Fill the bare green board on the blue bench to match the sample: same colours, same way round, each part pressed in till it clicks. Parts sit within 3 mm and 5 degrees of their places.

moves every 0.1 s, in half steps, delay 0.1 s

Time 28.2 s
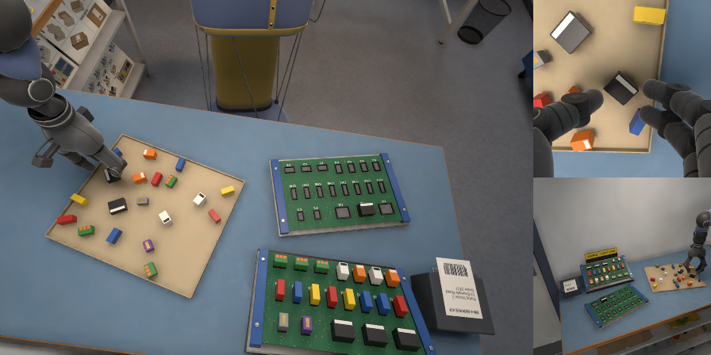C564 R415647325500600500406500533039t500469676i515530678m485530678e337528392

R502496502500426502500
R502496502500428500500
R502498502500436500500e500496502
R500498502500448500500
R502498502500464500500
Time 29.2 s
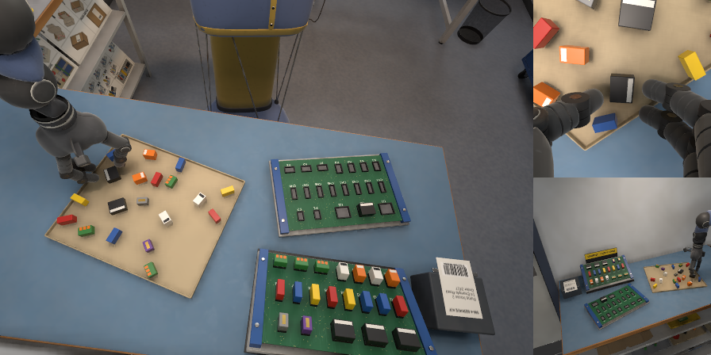C564 R416647325500600500411500454039t500469676i515530678m485530678e338525392

R502508502500498500500
R504518502e493526493
R502526502e487542491
R500528502t500503500i500497500m500497500e491536491
R502522504i500497499m500497499
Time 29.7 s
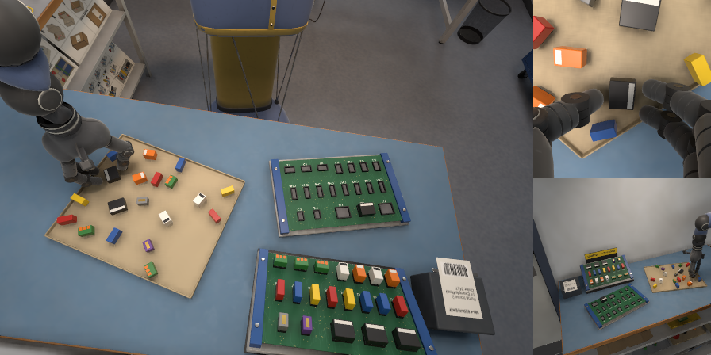C564 R416653325500600501412500453038t500469676i515530678m485530678e337531390

R504512502498500500500i500497500m500498500
R502504502t500504499i500497499m500497499
Rt500499500i500501500m500501500
Rt500499500i500500501m500500501
Rt500506501i500493501m500493501
Rt500501500i500499500m500499500
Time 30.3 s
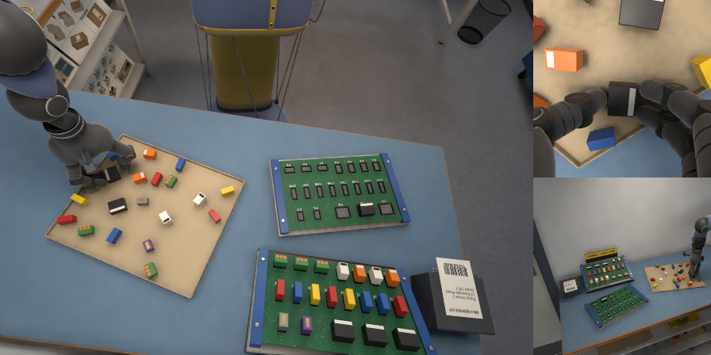C564 R416655325500600500412500453034t500472676i515527678m485528678e337532389

Rt500509498i500493498m500493498
Rt500516494i500488496m500488496
Rt500521492i500484495m500484495
hold
R502494502i500484495m500484495
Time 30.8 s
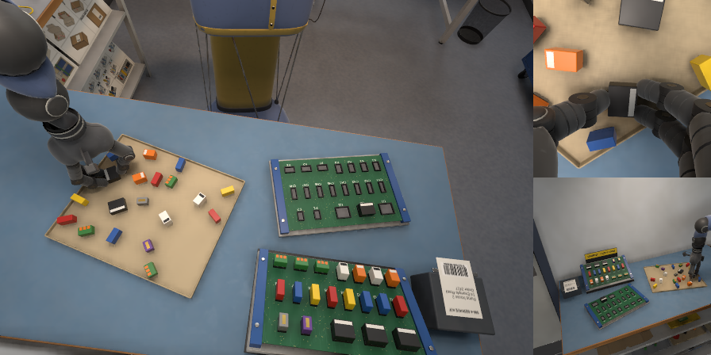C564 R416655325500600500412500453024t500477676i515523678m485523678e337532389

R502490502
R502480504
R502468504
R500462502
R500464502
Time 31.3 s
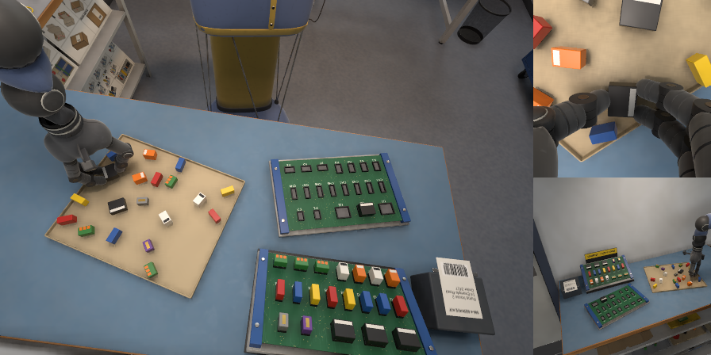C564 R416650325500600500412500453024t500476676i515523678m485523678e336530391

R502474502
R502486502
hold
R502498502
hold
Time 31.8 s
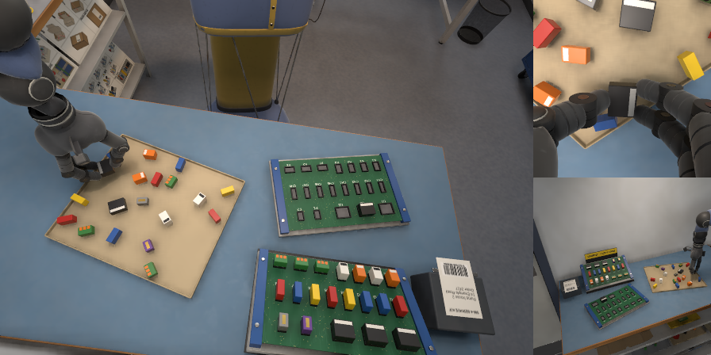C564 R416646325500600500412500453024t500476676i515523678m485523678e336529392

hold
R510488501500504500500
R524480499500508500500
R544470495500516500500e528478479
R562462494500522500500
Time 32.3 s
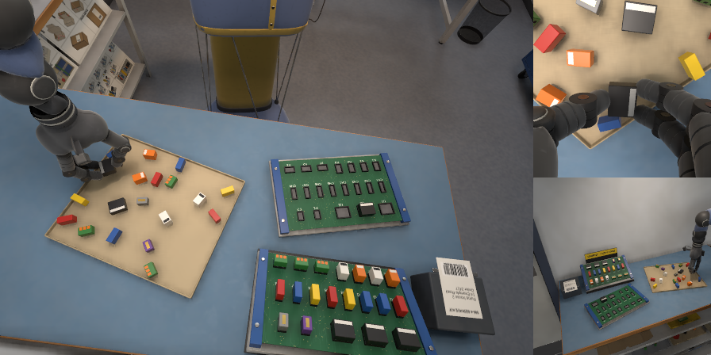C564 R419644325500600500409500458024t500476676i515523678m485523678e340526389

R578458492500528500500
R587460489500534500500
R593468488500536500500e567474451
R595478488500536500500e569476451
R595486490500536500500e567486451
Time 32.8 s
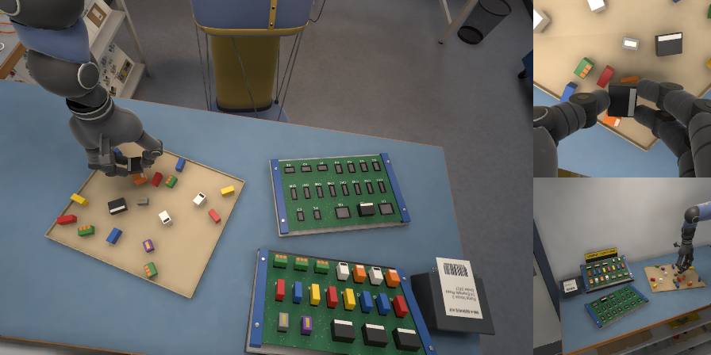C564 R439635321499600500401499484024t500476676i515523678m485523678e353519379

R593494490500536500500e565496451
R593498488500536498500e567498453
R593498488498534498500
R595496490498534498500
R593496490500536500500
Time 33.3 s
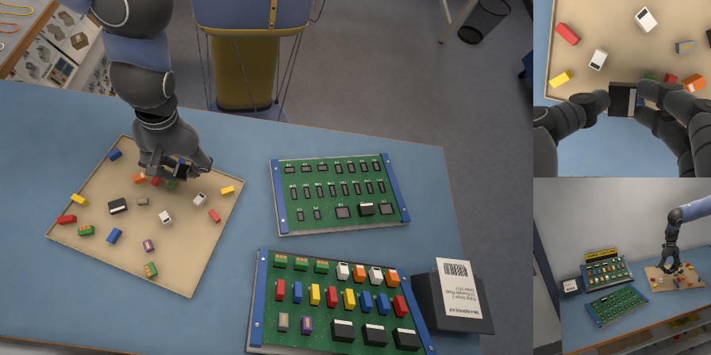C564 R465634317499600500402499519024t500476676i515523678m485523678e374516365

R595498490500536500500
R595498488500536498500e576508462
R593498488498536498500e575506466
R593496488498536498500e577510468
R593496490500536500500e586496475
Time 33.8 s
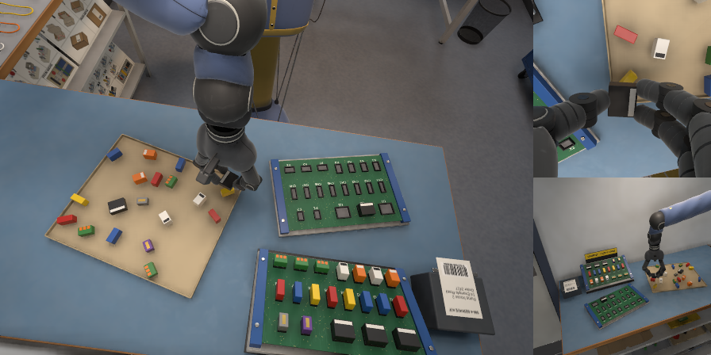C564 R491634313499600501414499552024t500476676i515523678m485523678e397516354

R593498490500536500500e591482484
R595496488498534498500e587494483
R593498488498534498500e580512480
R591498488498536498500
R593498488500536500500
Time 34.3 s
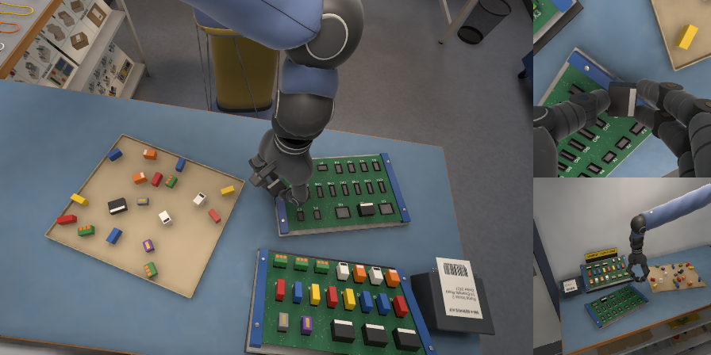C564 R520634309499600501440498580024t500476676i515523678m485523678e426516347

R595502490500536500500
R595510490498536500500e592512492
R593516490498536498500e595502500
R590522491498534498500e588518497
R579526490498530498500
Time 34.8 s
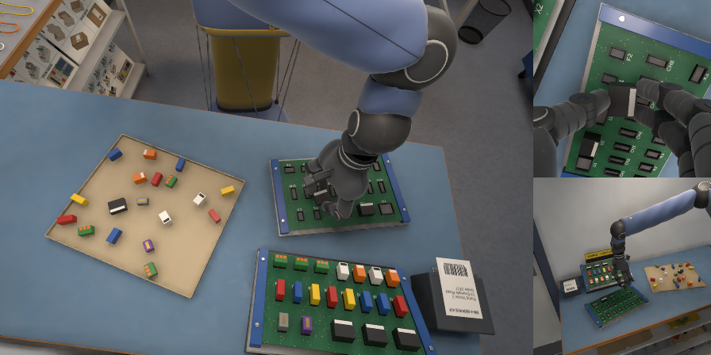C564 R543636306499600502468498595024t500476676i515523678m485523678e447518345

R565526491498526498500
R544518495498518498500
R526512499498510500500
R514504501
hold
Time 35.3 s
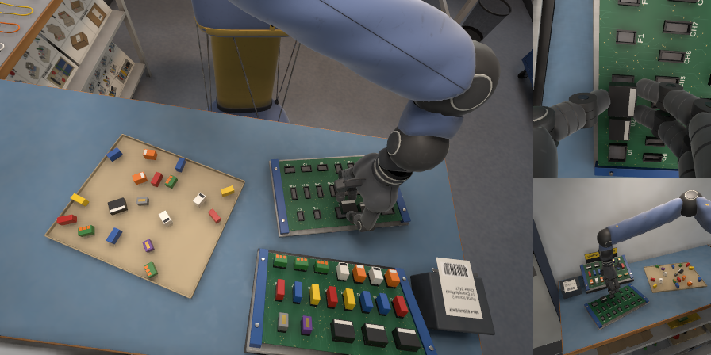C564 R559643303499600502489498599024t500476676i515523678m485523678e462526343

R500498502500500498500
hold
R500500502
R500508504
R498518504
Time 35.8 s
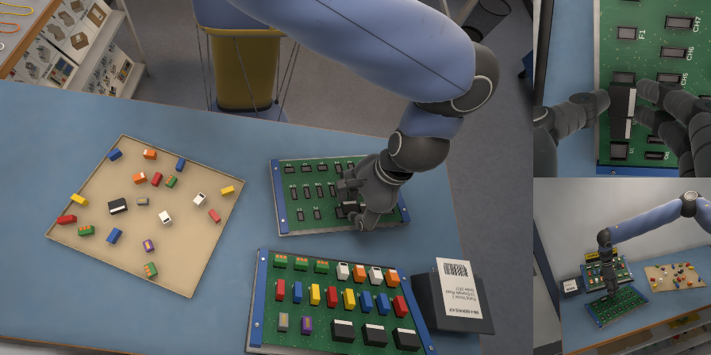C564 R559643303500600502490499599024t500476676i515523678m485523678e462526343

R498524504502500500500
R498524504
R500522502
R502518502
R502518502
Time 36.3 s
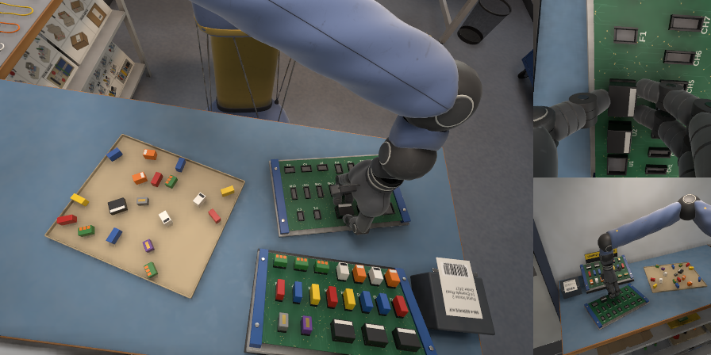C564 R559650303500600503490497599024t500476676i515523678m485523678e462531341

R500520504
R500520504
R500516502
R500502502
R500488502
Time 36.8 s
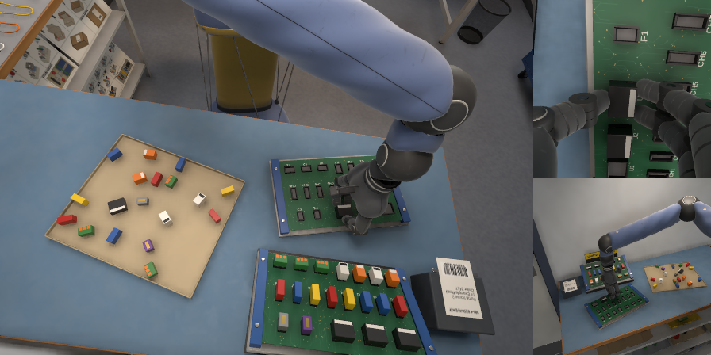C564 R559651303501600502490498599024t500477675i515523677m485523677e462532341

R500486502
hold
hold
R502492502t500515495i500488496m500488496
R502494502t500510497i500492498m500492498
Rt500503499i500497499m500497499
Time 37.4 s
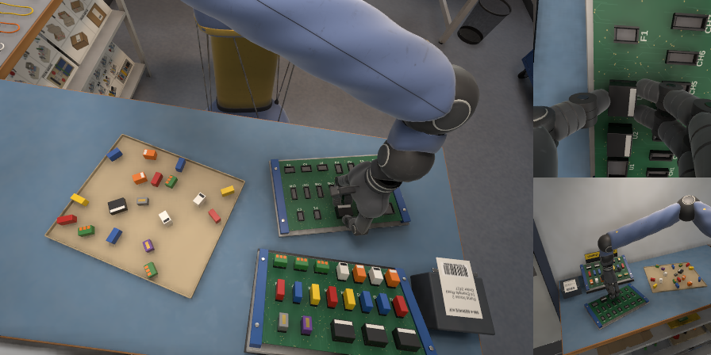C564 R559651303500600503490498599025t500476676i515523678m485523678e462531341

R500496504t500499500i500501500m500501500
Rt500498500i500502500m500502500
Rt500498500i500503500m500503500
hold
R502498502
Rt500500499
hold
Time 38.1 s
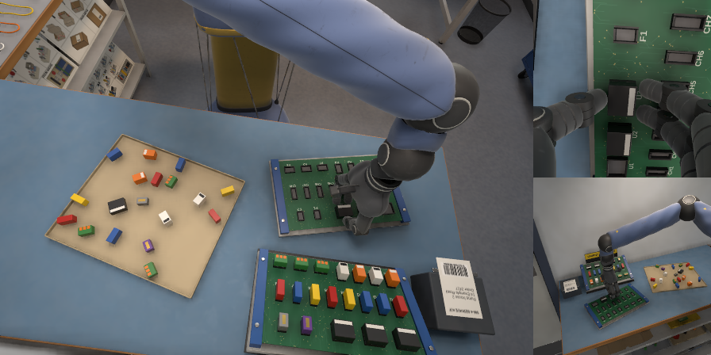C564 R559650303501600502490498599032t500473676i515527678m485527678e461531341

Rt500499500
R500500504
hold
Rt500499501
R502498502
hold
R502494502
R502488502
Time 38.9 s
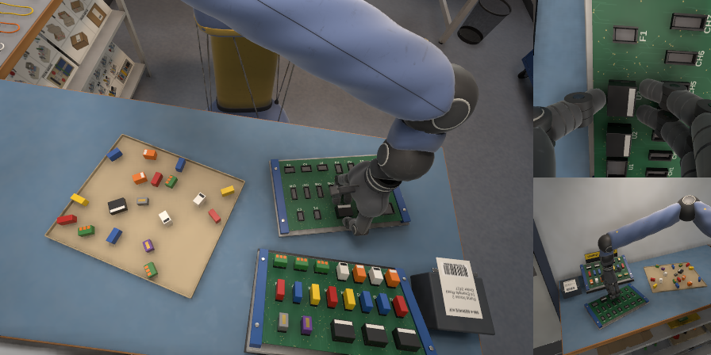C564 R559651303500600502489498599033t500471677i515527678m485527678e461531341

R502478504e507488505
R500468504
R496460502500504500500t500497500i500503500m500503500
R488456503500510500500
R471458507500518500500
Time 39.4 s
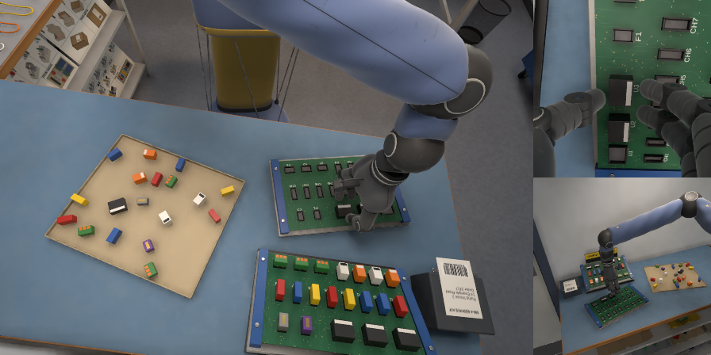C564 R558643304501600502492498600036t500470677i515528678m485528678e461527343

R453458509500532500500e454466507
R433464511500546500500e439460510
R419474515500556500500e420484502
R409486516500560500500e409500497
R407494516502562500500e414486507
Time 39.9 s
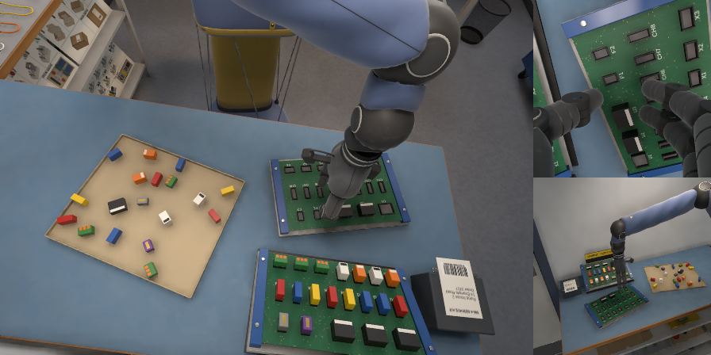C564 R538634307502600501537499593039t500468677i515530678m485530679e438519345

R409498516502562502500e419488511
R409496516500564502500e414504507
R409500516500564502500e410518503
R409510516502562502500e412524505
R409520516502562502500e423510512
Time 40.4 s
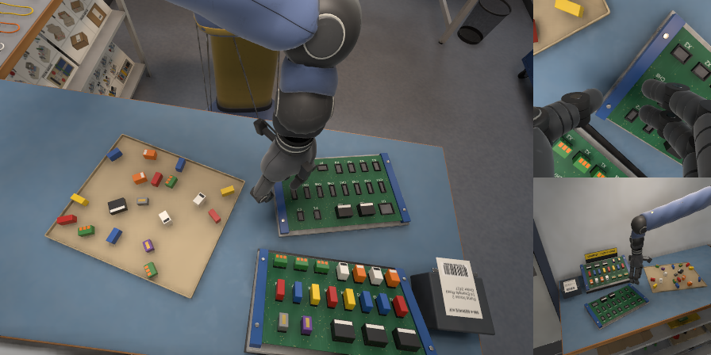C564 R511635311501600500584499554039t500468677i515530678m485530679e412519348

R409528516500562502500e430498519
R417532515500556502500e431512515
R427536514500548502500e436530507
R447530510500538502500e452530503
R467522508502526502500e470524501
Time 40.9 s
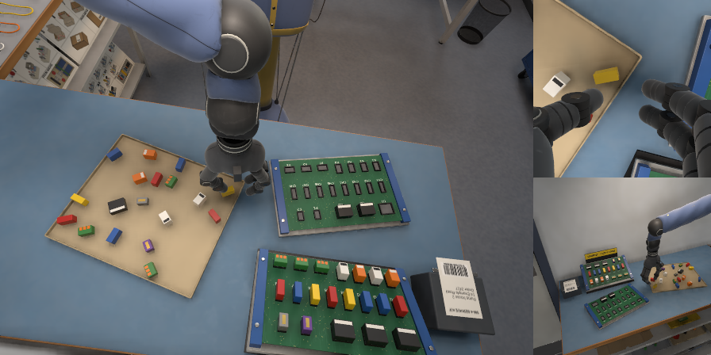C564 R491644314500600499600500510039t500468677i515530678m485530679e397521351

R484512504500512502500e486514499
R494502505
R500498504500500500500
hold
hold
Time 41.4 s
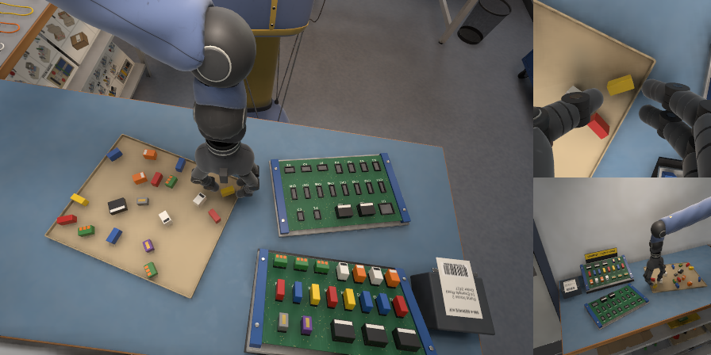C564 R487647315500600500600500501039t500468677i515530678m485530679e392524352

hold
R500506502500490500500
R500516500500482500500
R500522500500486500500
R502524502500492500500t500501500i500499500m500499500
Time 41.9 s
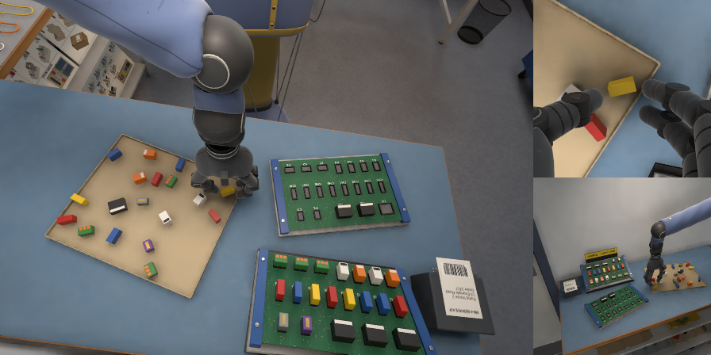C564 R487649314500600500600500509039t500468677i515530678m485530679e392525351

R502520502t500504499i500497499m500496499
R502512502t500503500i500497500m500497500
R502504502t500504499i500497499m500497499
Rt500501500i500499500m500499500
Rt500504500i500496500m500496500
